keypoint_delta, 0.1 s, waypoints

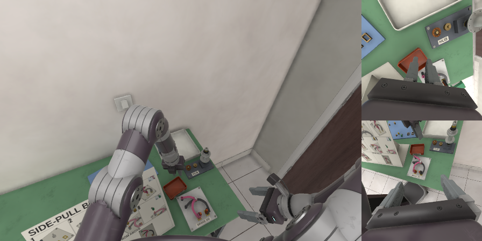R 235 633 239, -55 75 36, 62 7 78, 94. L -18 783 441, 17 98 7, 98 -16 -14, 21. Base. Camera 888, 0 70 72, 100 0 0

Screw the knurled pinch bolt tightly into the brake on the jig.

R500501500 L473499513495503492496501498 B500500500
